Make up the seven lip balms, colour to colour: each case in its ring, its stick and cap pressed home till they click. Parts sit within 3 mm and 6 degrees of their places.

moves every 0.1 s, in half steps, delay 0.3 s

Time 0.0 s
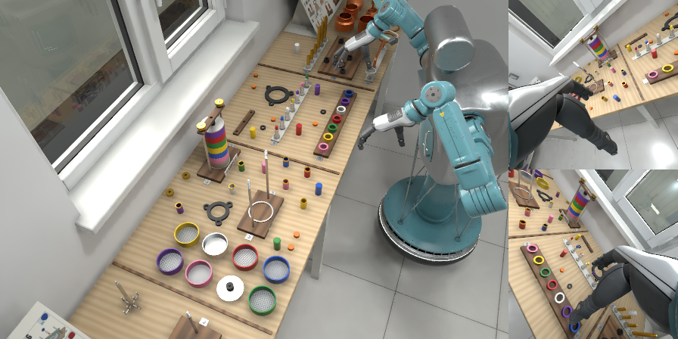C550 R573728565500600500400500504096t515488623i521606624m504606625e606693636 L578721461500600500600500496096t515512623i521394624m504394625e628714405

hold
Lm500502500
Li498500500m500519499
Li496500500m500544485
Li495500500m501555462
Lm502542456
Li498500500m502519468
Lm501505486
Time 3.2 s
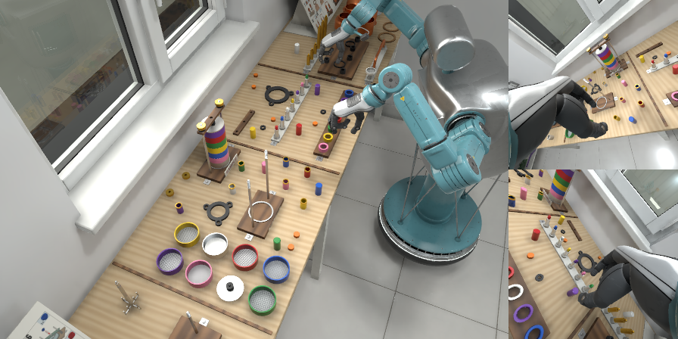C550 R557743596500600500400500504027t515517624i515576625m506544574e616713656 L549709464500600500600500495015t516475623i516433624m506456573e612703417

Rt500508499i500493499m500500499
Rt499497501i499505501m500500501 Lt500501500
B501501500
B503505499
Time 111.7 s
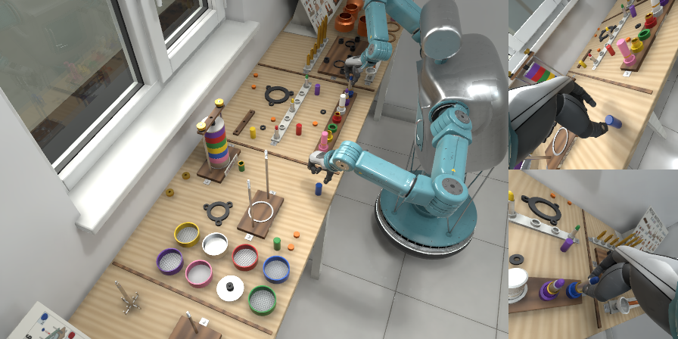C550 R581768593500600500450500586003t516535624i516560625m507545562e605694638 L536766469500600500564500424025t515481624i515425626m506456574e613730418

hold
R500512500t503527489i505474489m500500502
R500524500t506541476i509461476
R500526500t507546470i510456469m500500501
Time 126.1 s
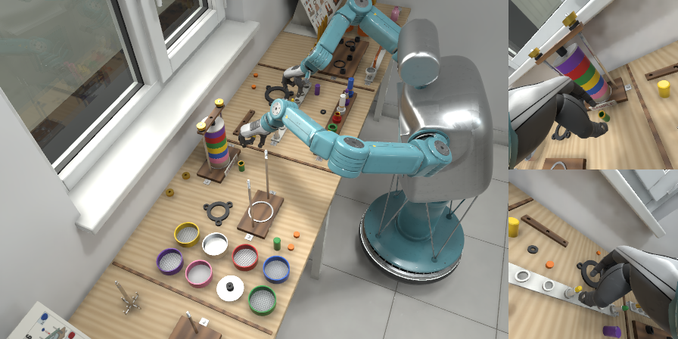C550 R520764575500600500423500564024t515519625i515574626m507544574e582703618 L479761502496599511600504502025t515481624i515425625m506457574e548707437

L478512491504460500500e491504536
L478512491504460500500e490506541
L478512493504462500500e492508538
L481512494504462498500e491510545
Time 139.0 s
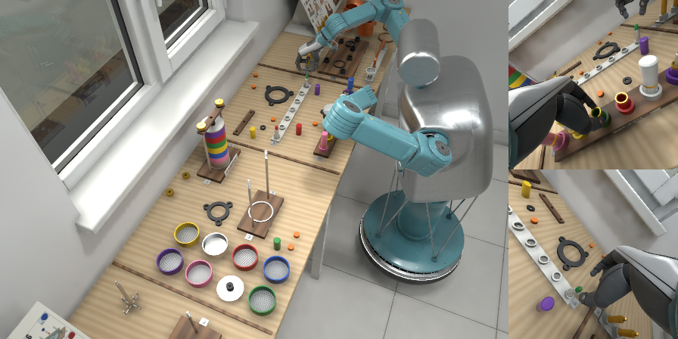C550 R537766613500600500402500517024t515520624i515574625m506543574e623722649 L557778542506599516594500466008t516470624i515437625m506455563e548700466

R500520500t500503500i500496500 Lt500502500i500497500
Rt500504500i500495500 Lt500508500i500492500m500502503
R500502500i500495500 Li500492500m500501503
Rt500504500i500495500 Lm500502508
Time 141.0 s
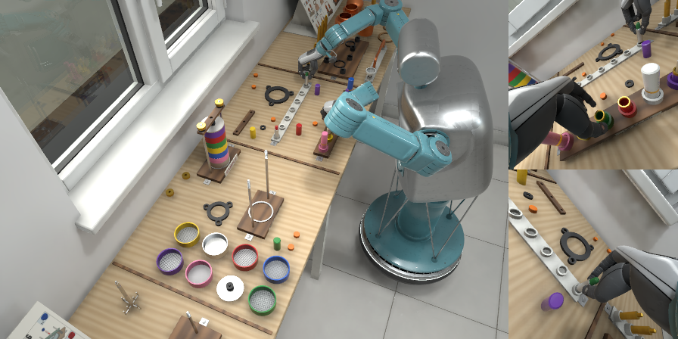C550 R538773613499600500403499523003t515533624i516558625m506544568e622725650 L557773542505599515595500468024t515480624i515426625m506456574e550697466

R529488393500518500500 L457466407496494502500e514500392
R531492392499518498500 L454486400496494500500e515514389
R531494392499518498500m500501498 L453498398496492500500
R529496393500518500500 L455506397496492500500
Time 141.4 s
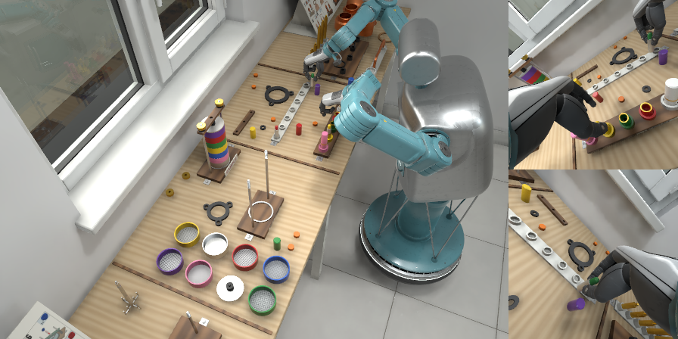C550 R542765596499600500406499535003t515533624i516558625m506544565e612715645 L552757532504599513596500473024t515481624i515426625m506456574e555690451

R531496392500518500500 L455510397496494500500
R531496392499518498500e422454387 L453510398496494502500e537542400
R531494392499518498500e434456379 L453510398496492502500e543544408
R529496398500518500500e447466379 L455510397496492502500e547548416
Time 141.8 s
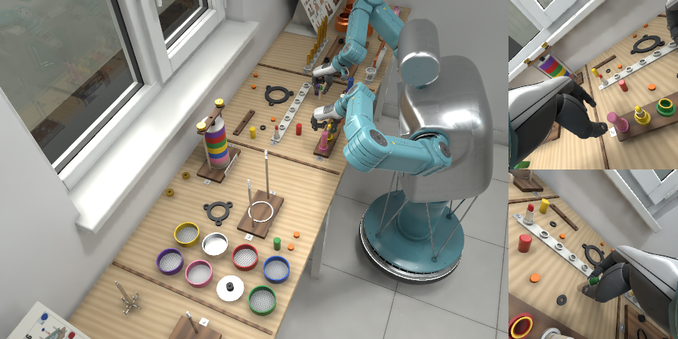C550 R549764573499600501412499547003t515533624i516558625m506545563e593704630 L542756511503599511597499478024t515480624i515426625m506456574e558695427

R524498414498518501500 L455512397496492500500e549554424
R516498438497516499500 L453510398496494500500e551552433
R510498470 L453508398496494500500e553548441
R503498492500502500500 L453508398496492502500
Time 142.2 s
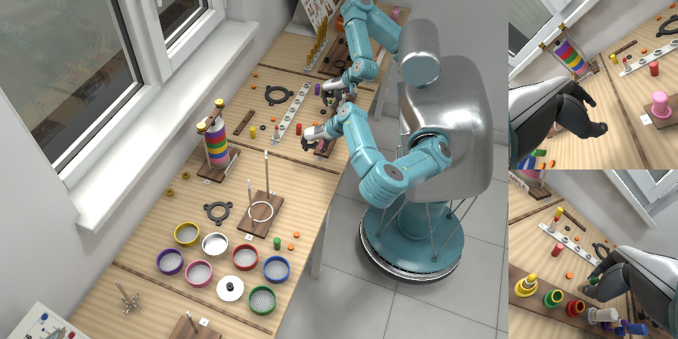C550 R555763551499600501419499559003t515533624i516558625m506545563e578695605 L532758489502600509598500483024t515481624i515426625m506456574e567705407

R500500500 L454510400496492502500
L453512398496494500500
L453510398494494501500
L453508398495492503500
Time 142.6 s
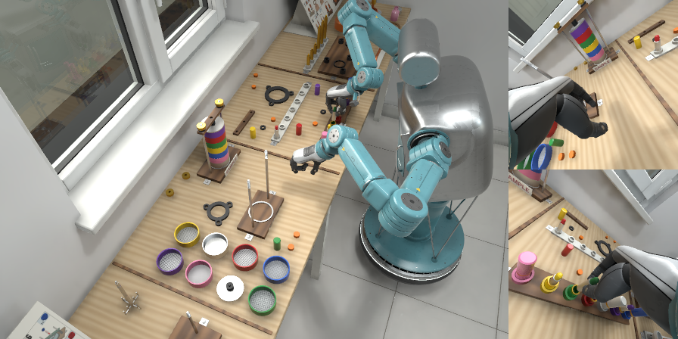C550 R557763543499600500423499564003t515533624i516558625m506545563e575693595 L522760467501600507599499487024t515480624i515426625m506456574e578716394

L453510398496492502500
L455510397496492502500
L455510397496494502500
L456510404496494500500
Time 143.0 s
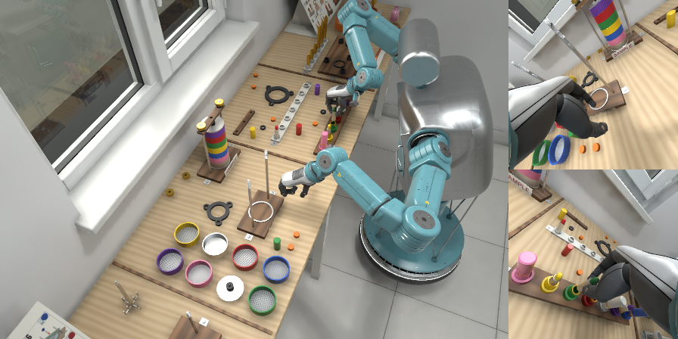C550 R557763543499600500423499564003t515533624i516558625m506545563e575694595 L512762445501600504600500492024t515480624i515426625m506456574e586725388

L463508422496492500500
L474504444496494502500
L487502471496496502500
hold
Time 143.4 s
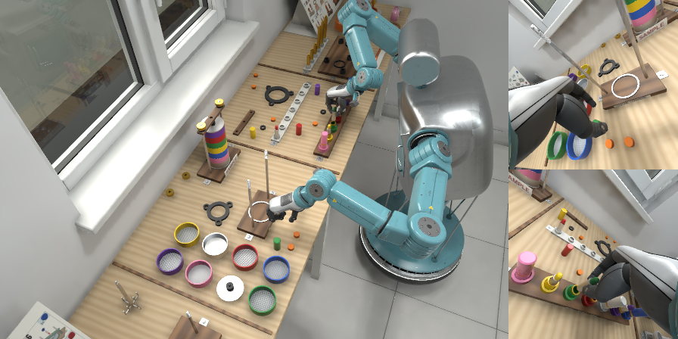C550 R557763543499600500423499564003t515533624i516558625m506545563e575694595 L502765423501600502600499497024t515480624i515426625m506456574e589729387

hold
hold
hold
hold
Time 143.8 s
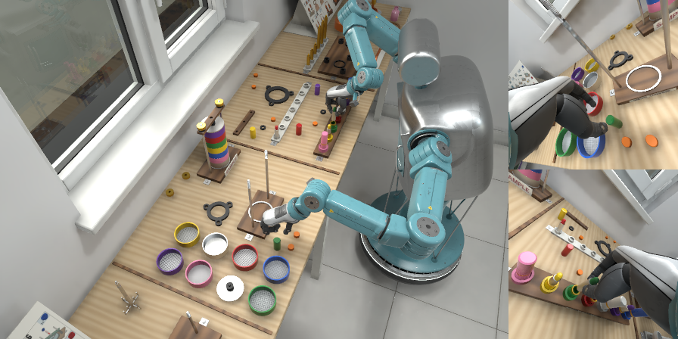C550 R557763543499600500423499564003t515533624i516558625m506545563e575694595 L498765416500600500600500500024t515480624i515426625m506456574e589729387

L501500502
hold
hold
R500510500
R500520500
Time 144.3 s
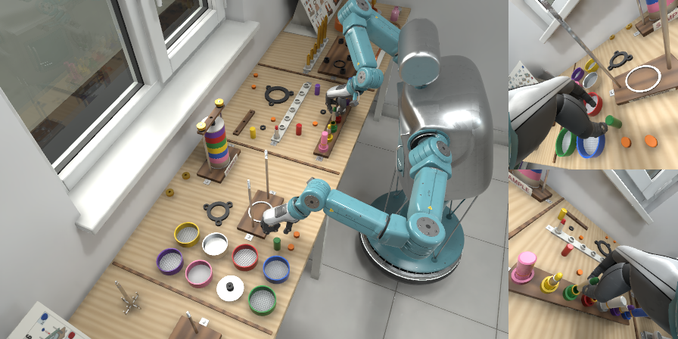C550 R557763543499600500423499564003t515533624i516558625m506545563e575694595 L498765416500600500600500500024t515481624i515426625m506456574e589729387

R498522501
R498518501
R500518500
R500516500
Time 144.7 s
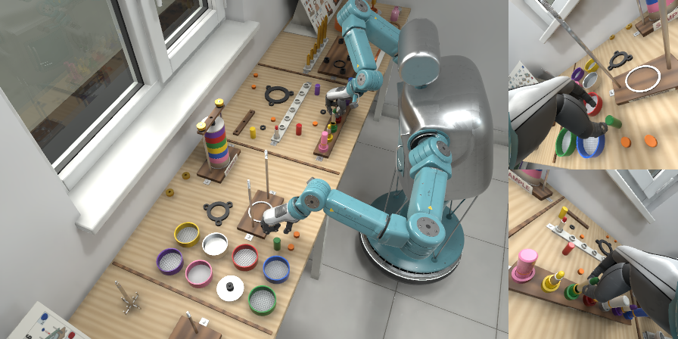C550 R557765543499600500423499564003t515533624i516558625m506545563e574694595 L498766416500600500600500500024t515480624i515426625m506456574e589729387

hold
hold
hold
R500514500t504527489i505474488m500500501
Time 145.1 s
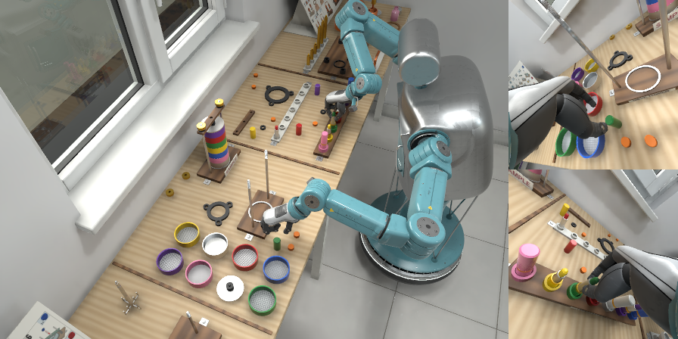C550 R557769543499600500423499564003t515533624i516558625m506545563e573696594 L498766416500600500600500500024t515481624i515426625m506456574e589729387

R500526500t507542477i509460475m500500502
R502526499t508547470i511456467m500500501
R502520499t508547470i511455467
R500518500m500500499
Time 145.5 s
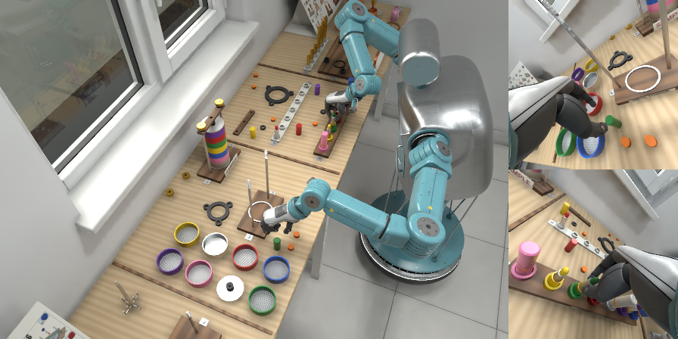C550 R557771543500600500423499564002t515534624i516558625m506545563e572697594 L499765416500600500600500500024t515481624i515426625m506456574e589729387

R498524501i512453466 L498500501
R498526501t507545471i511453466
R498530501
hold
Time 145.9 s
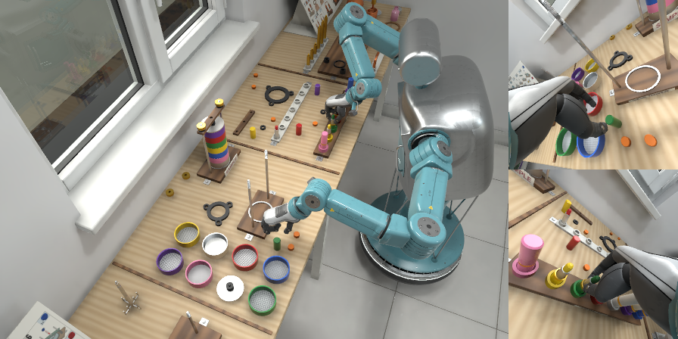C550 R557773543499600500423499564000t515537623i516559625m506545563e571699593 L499765416500600500600500500024t515480624i515426625m506456574e589729387

hold
hold
R500514504t508535482i508462479 L498530501t500498500i500502500
R500502504t502513495i502486495 L497560499
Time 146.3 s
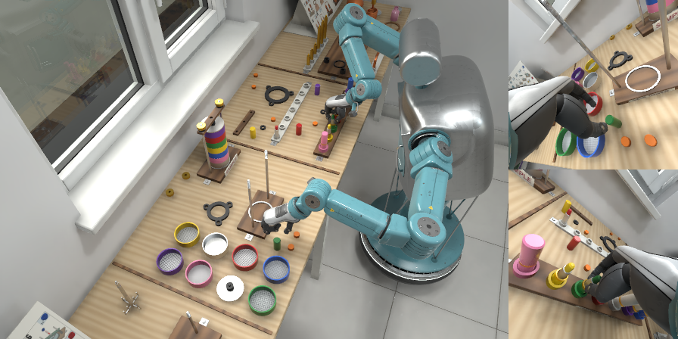C550 R557774542498600500423498564000t512537622i516559625m506545563e571700592 L499765416500600500600500501024t515480624i515426625m506456574e589729387

R499500503t500499500i500501500 L497568499t501493499i501507499m500500498
Ri500502500 L500556500t500496500i500504500m499500500
Rt500500499i500502500 L500538500i500504500m500500501
Rt500499500i500502500 L500520500t499498501i499502501m500500501
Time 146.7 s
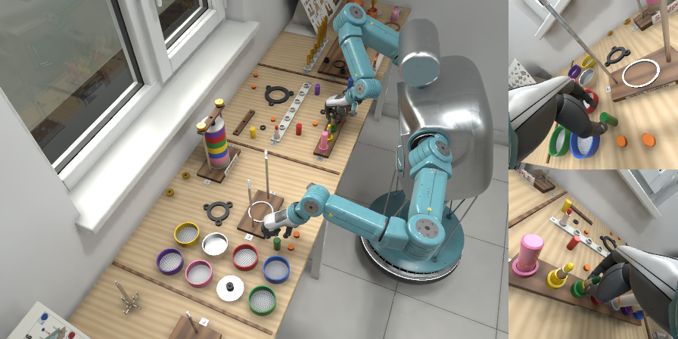C550 R557774543499600500423499564002t512535623i516559625m506545563e571699593 L498773416500600500600500501022t515479624i515427625m506456574e589730386

Rt501494500i500505500m500500502 L500508500t500497500i500503500
Rt502485501i499513500m500497504 Lt500497500i500504500
Rt503485501m500499507 Lt500496500i500505500
Rt502491501i499507500m500499507 Lt500496500
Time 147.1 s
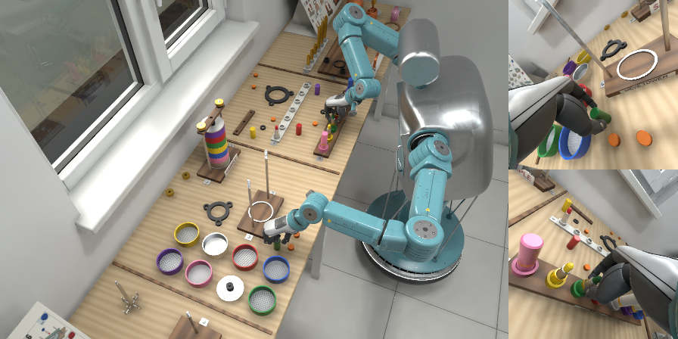C550 R557774543499600500423499564005t512533623i516563625m506545563e571699593 L498780416500600500600500500016t515475624i515432625m506456574e589732386

Rm500501506 Lt500496500i500505500
Rm500501504 Lt500499500i500502500
R500496500m500501503 L500496500502502499500t500494498i501508497m500500499
R500480500 L500480500502510499500t501488496i502513495m500500497
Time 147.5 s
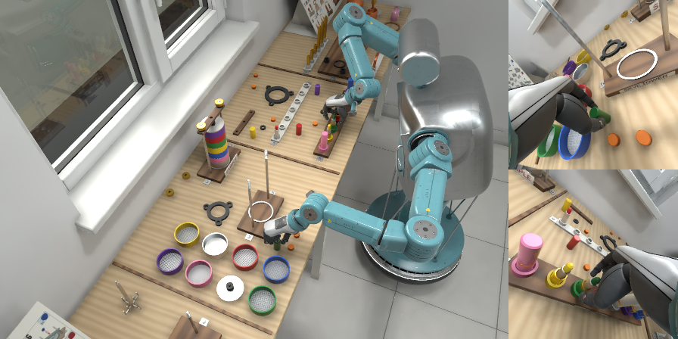C550 R557774543499600500423499564024t514519624i515574625m506543570e571699593 L498780416500600500600500500010t515471624i515436626m506456574e589732386

R498460501 L501458502501520502500t501485495i502515495
R497438508 L507436514500524500500i502513496m500500497
R492426520 L515422530500524500500t501485496i502513496m500500497
R479442551 L524424555500524500500m500500497
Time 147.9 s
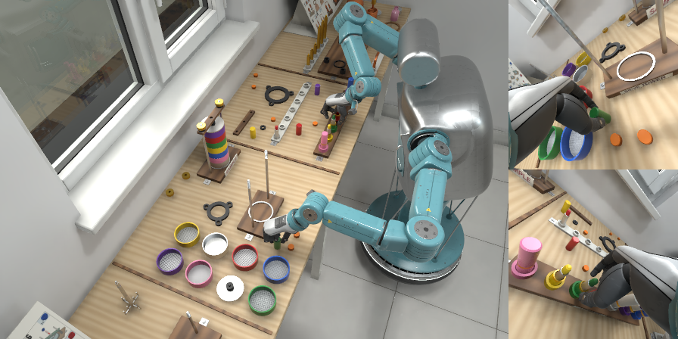C550 R557771543499600500423499564025t514519624i515574625m506544574e571699594 L498777416500600501600500496008t515471624i516439625m506456572e590732386

R466464583 L535438577500524500500i502514495m500500497
R461480600 L541454594499524498500
R460486603e551522595 L545468598500524500500m500500497
R460488601500500500500e554524585 L546480600500524500500
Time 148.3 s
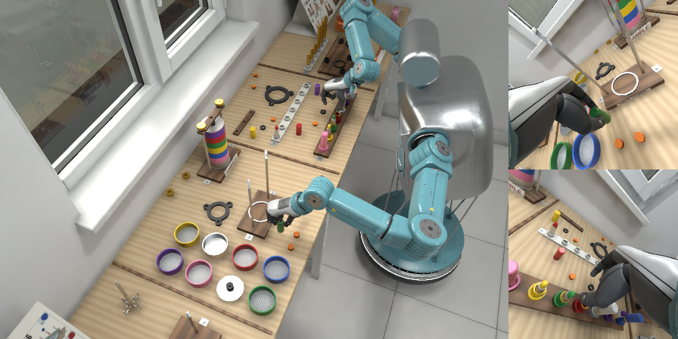C550 R554758550499600500423499564025t514519624i515574625m506544574e578694602 L502762424499600501598501478008t515470624i515438625m506456569e590730386

R459488600e554526576 L547488602502522499500e481480512
R460490601e551530566 L546492604502522499500m500500497e479474515
R462490598e551532560 L548492603502524499500
R467492582500500500500e541528544 L547492602501524497500
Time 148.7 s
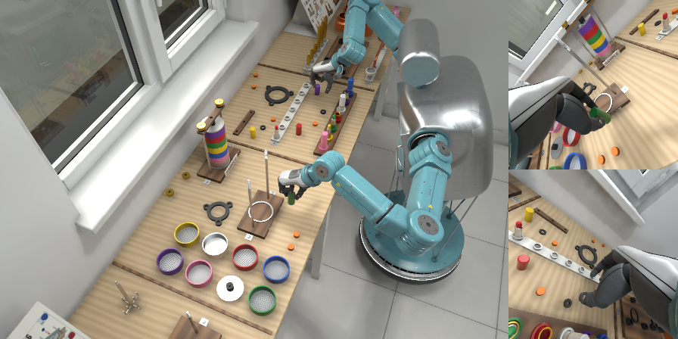C550 R545755572500600500423500564025t514519624i515574625m506544574e588698622 L512756445499600500592501461008t515470624i515438625m507456566e587727388

R475494562e531518529 L545492603500524500500
R486496534 L547490602500524500500
L549490601502524499500
L547492602502524499500e453456549
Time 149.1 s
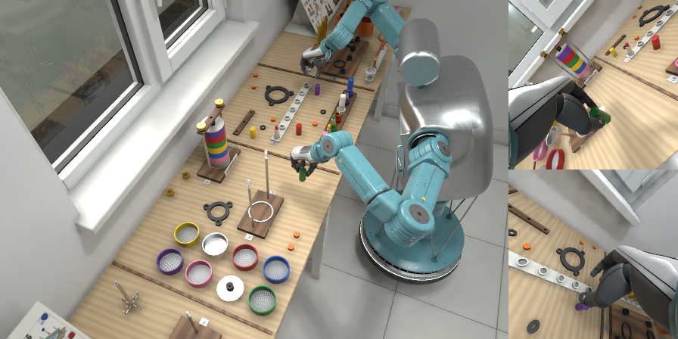C550 R538753591500600499423501564025t514519624i515574625m506544574e599705635 L522754467500600500584500446008t515470624i515438625m507456563e581721391

R499500498 L546492604502524499500e452452556
L548490603500524500500e450454566
R500500500 L547490602500524500500e450462573
L545492603502524499500e454462577
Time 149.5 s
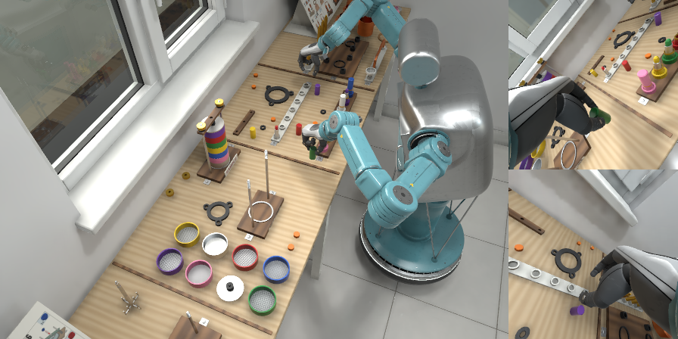C550 R537752594500600500423500564025t514519624i515574625m506544574e601706636 L533752489500600500573500432008t515470624i515438625m507456563e571713400

L545492603502524499500e459462583
L547490602502524499500e465464590
L548490603503524501500
L547496602503522501500
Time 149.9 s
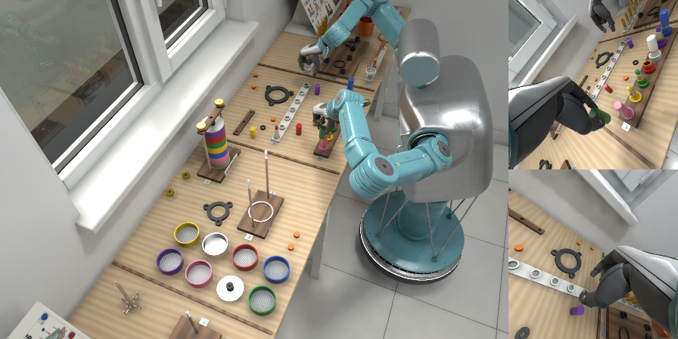C550 R537752594500600500423500564025t514519624i515574625m506544574e601706636 L543750511500600500560500420008t515470624i515438625m507456563e560703416

L545502598502522499500
L535514578500524500500e481496577
L525524553500522500500e484508553
L511518526503514501500e491508522
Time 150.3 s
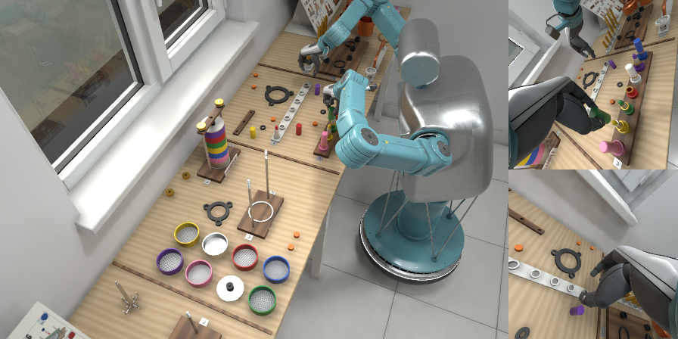C550 R537752594500600500423500564025t514519624i515574625m506544574e601706636 L553749533500600500546500411008t515470624i515438625m507456563e553697436

hold
L500500500
hold
hold
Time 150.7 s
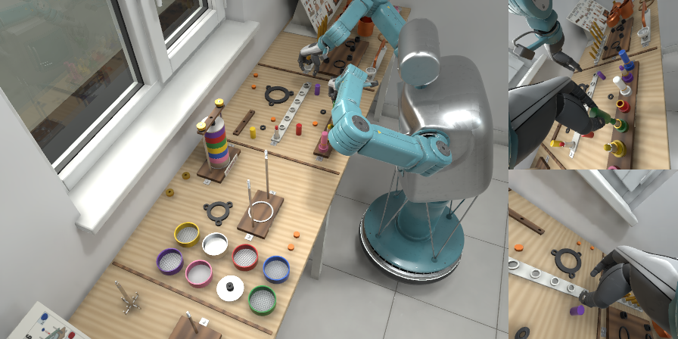C550 R537752594500600500423500564025t514519624i515574625m506544574e601706636 L558752543500600501534501406008t515470624i515438625m507456563e550697448

hold
hold
L499500498
hold
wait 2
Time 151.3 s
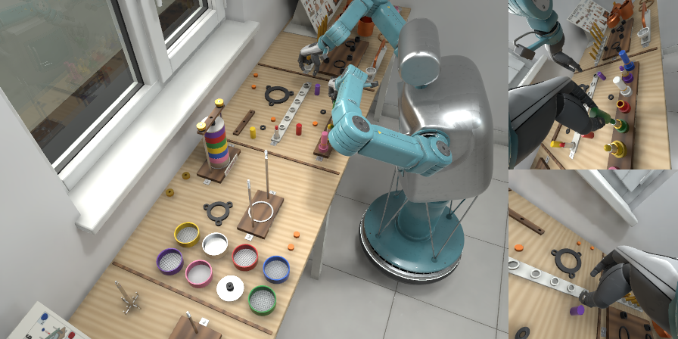C550 R537752594500600500423500564025t514519624i515574625m506544574e601706636 L558752542500600501534501406008t515470624i515438625m507456563e550697448

L501516502
L499532503497500499500
L497538504
L498534501500500500500
L500534500
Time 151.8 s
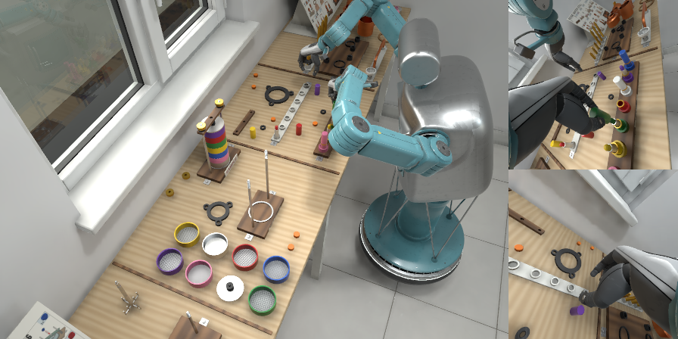C550 R537752594500600500423500564025t514519624i515574625m506544574e601706636 L558753542500600501534501406008t515470624i515438625m507456563e550698448

L500532500
L500520500
hold
hold
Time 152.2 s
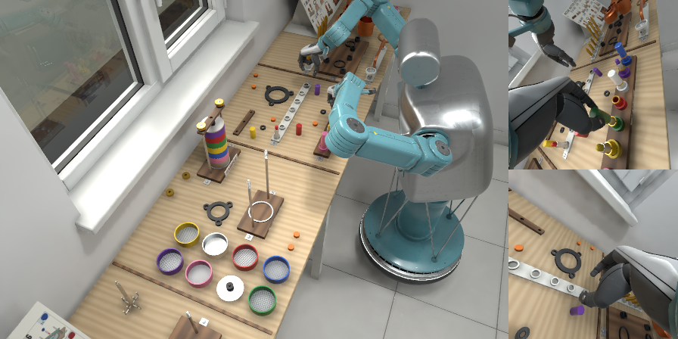C550 R537752594500600500423500564025t514519624i515574625m506544574e601706636 L557761543500600500534500406008t515470624i515438625m507456563e548701449

hold
L500510500t504473489i505525489m500499501
L500522500t506458477i508539477
L500526500t507452471i510544471m500499500
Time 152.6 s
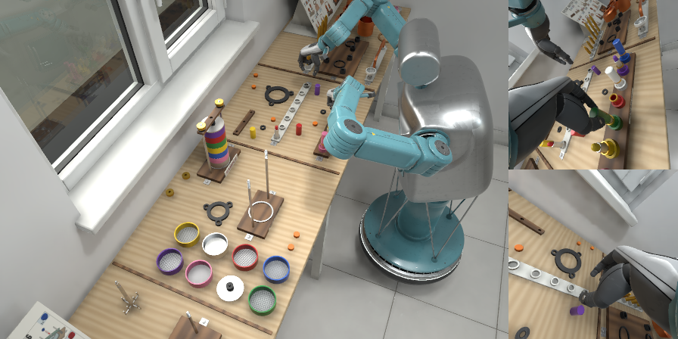C550 R537752594500600500423500564025t514519624i515574625m506544574e601706636 L557764543500600500534500406008t515470624i515438625m507456563e547702450

L500522500i511545470e499502507
L502520499e499502507
L500524500t507456473i511547469m500500499
L499526498t507457474i511548468
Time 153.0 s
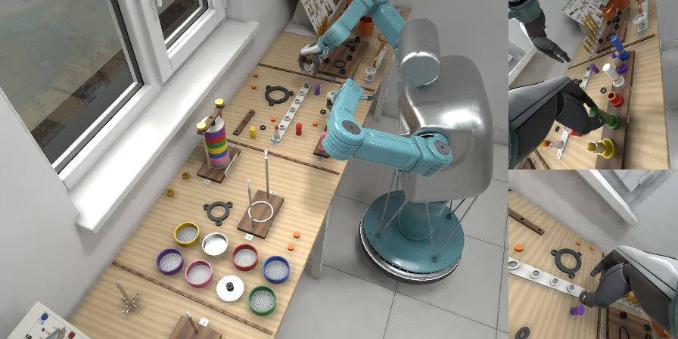C550 R537752594500600500423500564025t514519624i515574625m506544574e601706636 L557767543500600501534501406006t516468623i516438625m507455564e546704450

L499530498
L501530497
hold
hold
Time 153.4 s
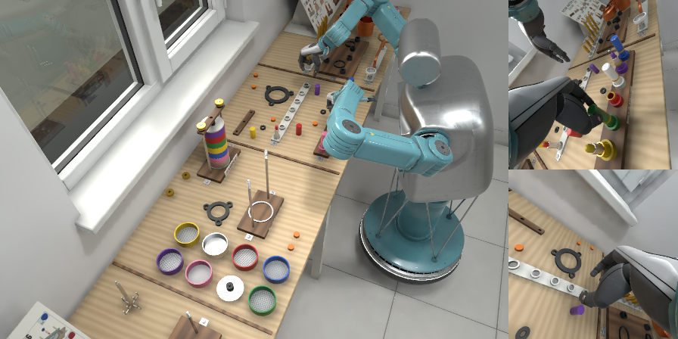C550 R537752594500600500423500564025t514519624i515574625m506544574e601706636 L557768543499600502534502406004t515464622i515434625m507455563e546704450

hold
hold
R502504504500484500500 L499508498t504468483i508541480
R505508506500470500500 L499502498t501488496i502515496
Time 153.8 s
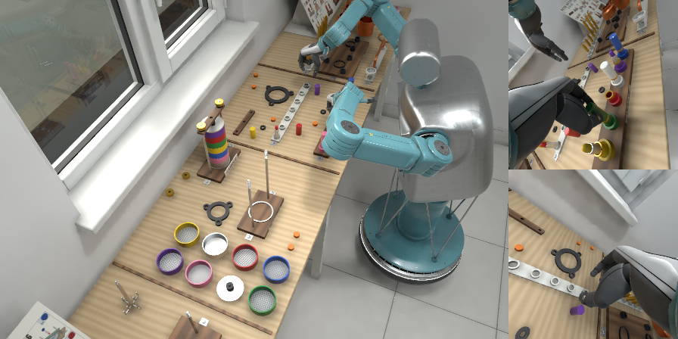C550 R537752594500600500423500564025t514519624i515574625m506544574e601706636 L558769543499600501534502406004t516463622i515434625m507455563e546705451

R509514509500464500500 L499500498t500501500i500499500
R512516510500462500500 Li500498500
R512514510500462500500 Lt500501499i500498500
R513514512499464498500 L500500500i500498500
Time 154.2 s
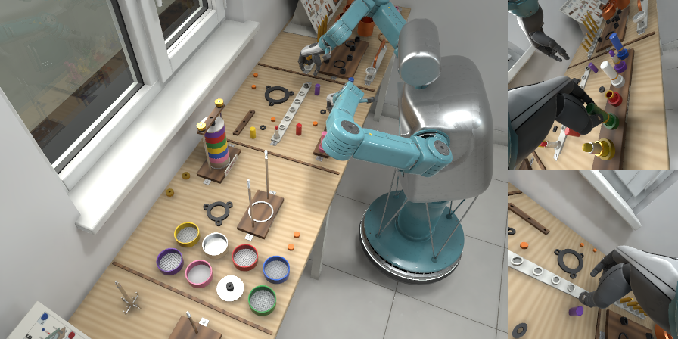C550 R538753594500600500417500556025t514519624i515574625m506544574e603708639 L557769543500600501534501406005t516464622i515434625m507455563e546705451

R512516510499464498500 L500482500500492500500t500507501i500495500m500501502
R513518509500464500500 L496462502500482500500t500515502i501491500m500501506
R514516511500464500500 L480450501500478500500t499513502i500494500m500502507
R513516512500464500500 L457452499500480500500i500498500m500501507
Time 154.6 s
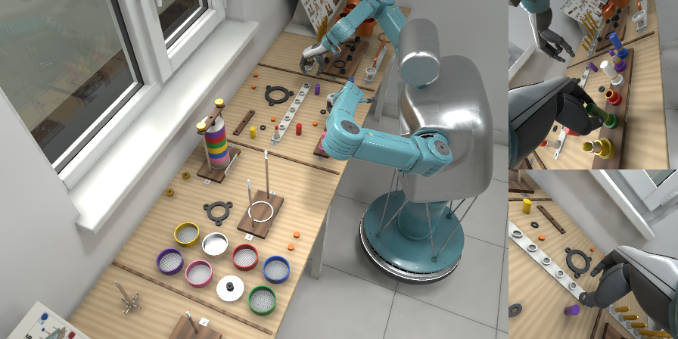C550 R540756596500600500405500531025t514519624i515574625m506544574e611714645 L557769543500600500534500406009t516467622i515431625m507455563e546705451

R512516510500462500500 L427472497500480500500i500502500m500500506e505492488
R512516510500462500500 L406494496498478501500e497506495
R513516512499464498500 L395508497498478501500e492516502
R513516512499464498500e530516507 L395512497500480500500e490520507
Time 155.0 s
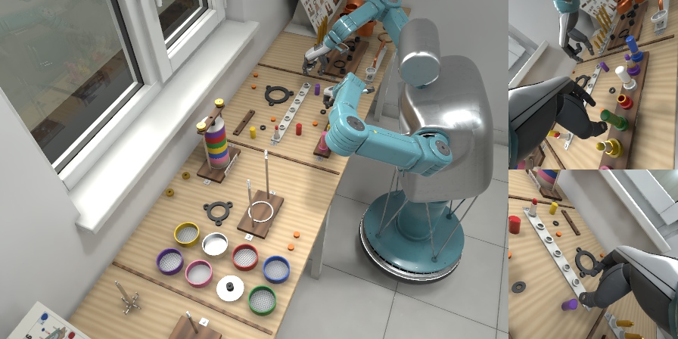C550 R543760599500600500400500505025t514519624i515574625m506544574e619720648 L553760543500600501547501412024t515480624i515424625m507457570e548700450

R512516510500464500500e528514506 L395512497500480500500
R513514509500462500500e524512503 L395510497501478502500
R511516508500462500500 L395512497499478503500m499500501
R508512507500466500500 L395512497498478501500
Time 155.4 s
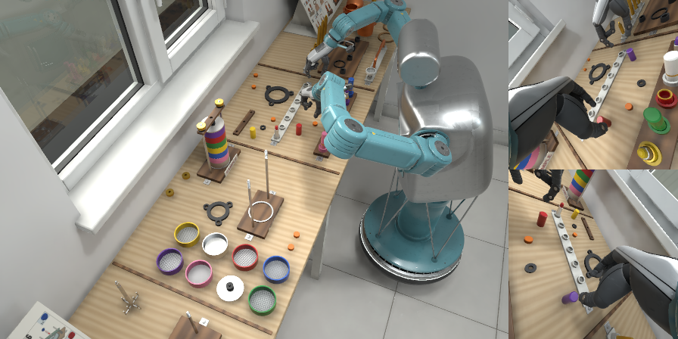C550 R546763601501600500403501478025t514519624i515574625m506544574e626725650 L532761542500600500560500420025t515481624i515425625m507457574e547703450

R505506504500478500500 L395512497500480500500
L395512497501480502500t500500501
L397512496501478502500e491524545
L400512497499478503500e495524552
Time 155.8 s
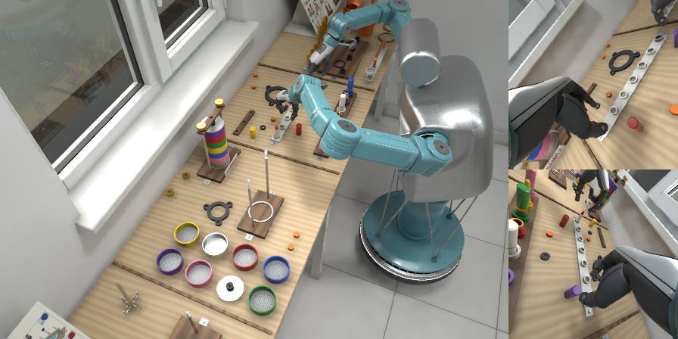C550 R548766602500600500412500453025t514519624i515574625m506544574e630727651 L510763542501600499572499430025t515481624i515425625m506457574e545707454

L414508499499478503500e498524553
L435506500501480502500e499520547
L466504499501488502500
L489502501
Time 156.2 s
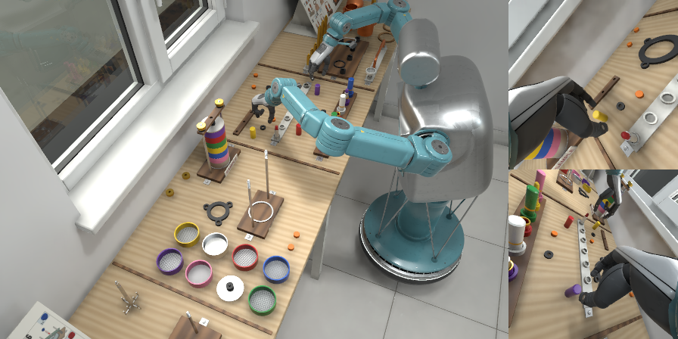C550 R548766602500600500414500449025t514519624i515574625m506544574e630727651 L488765541501600499582499442025t515481625i515425625m506457574e543714463

L498500501
hold
L501504502t500496500i500503500
L501526502i500502500
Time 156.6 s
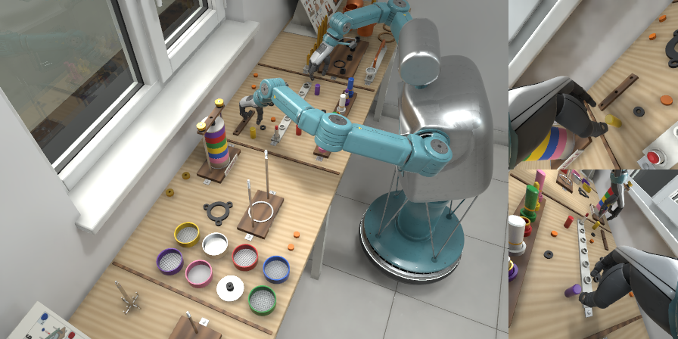C550 R548766602500600500414500450025t514519624i515574625m506544574e630727651 L479766541500600500587500450025t515481625i515425625m506457574e543716469

L499552503t501492498i501507499m500500498
L498562501t500498500i500501500m501500500
L500558500t500494499i500505499m500500499
L500538500t499501501i499500501m500500501
